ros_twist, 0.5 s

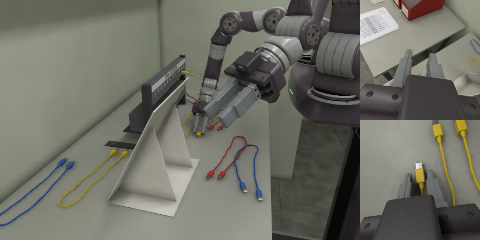R 470 -81 18, 5 70 -71, 100 -8 -1, 25. L 319 526 364, 55 64 -53, 76 -65 -1, 29. Base. Camera 263 987 563, 24 -88 -41, -97 -26 -1

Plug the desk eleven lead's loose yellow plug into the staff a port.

right_twist: {linear: {x: 0.001, y: 0.000, z: 0.004}, angular: {x: 0.00, y: 0.00, z: 0.00}}
right_gripper: {position: 0.000}
left_twist: {linear: {x: 0.001, y: 0.000, z: 0.000}, angular: {x: 0.00, y: 0.00, z: 0.00}}
left_gripper: {position: 0.029}
cmd_vel: {linear: {x: 0.000, y: 0.000}, angular: {z: 0.000}}
